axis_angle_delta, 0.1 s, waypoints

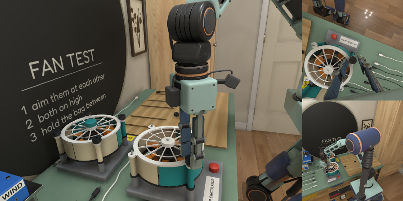R 385 366 161, 0 0 -100, -59 81 0, 40. Base. Camera 321 748 442, 35 -87 -36, -94 -35 -6

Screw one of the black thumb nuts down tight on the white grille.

position: -0.1 0.0 -0.1; rotation: 0.01 -0.01 1.00 16.8
base: 0.0 0.0 0.0
